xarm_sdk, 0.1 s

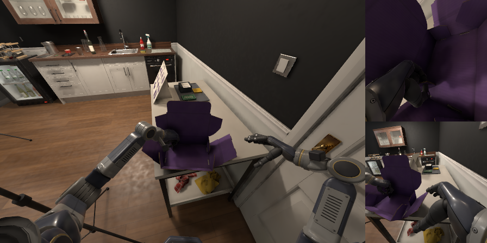R 437 -273 168, 14 71 -69, 97 5 24, 96, tips 15 -13 123, 20 103 125, 4 105 126, -12 102 122, -28 98 105. L 552 82 34, 9 1 -100, -67 74 -6, 0, tips 14 -36 106, 20 -50 107, 7 -45 57, -10 -43 55, -22 -41 51. Base. Head 3 40. Camera 111 2 592, 77 4 -64, 5 -100 0
right.set_servo_cartesian([436.8, -272.6, 167.7, 160.6, -42.9, 106.4])
right.set_gripper_position(850)
right.move_thumb(15.1, -12.6, 122.9)
right.move_index(20.4, 102.6, 125.2)
right.move_middle(4.1, 105.3, 125.7)
right.move_ring(-12.5, 102.1, 122.4)
right.move_little(-28.4, 98.5, 105.3)
left.set_servo_cartesian([552.1, 82.0, 34.5, -176.8, 4.0, -137.4])
left.set_gripper_position(0)
left.move_thumb(14.0, -36.0, 106.3)
left.move_index(19.8, -49.5, 107.0)
left.move_middle(7.3, -44.6, 57.1)
left.move_ring(-10.2, -42.9, 54.7)
left.move_little(-21.9, -41.3, 50.7)
base.move(0.0, 0.0, 0.0)
head.move(2.9, 40.1)

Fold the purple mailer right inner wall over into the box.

right.set_servo_cartesian([439.1, -272.0, 166.7, 160.8, -42.9, 106.2])
right.set_gripper_position(846)
right.move_thumb(15.5, -12.1, 122.6)
right.move_index(20.6, 106.1, 123.8)
right.move_middle(4.0, 106.4, 125.5)
right.move_ring(-12.1, 106.6, 121.4)
right.move_little(-27.8, 104.6, 102.3)
left.set_servo_cartesian([552.4, 87.4, 13.8, -178.4, 1.4, -137.0])
left.set_gripper_position(2)
left.move_thumb(19.1, -47.7, 99.8)
left.move_index(21.4, -42.1, 101.3)
left.move_middle(6.5, -45.3, 63.1)
left.move_ring(-10.4, -42.9, 55.2)
left.move_little(-21.4, -41.3, 50.9)
head.move(2.8, 40.1)
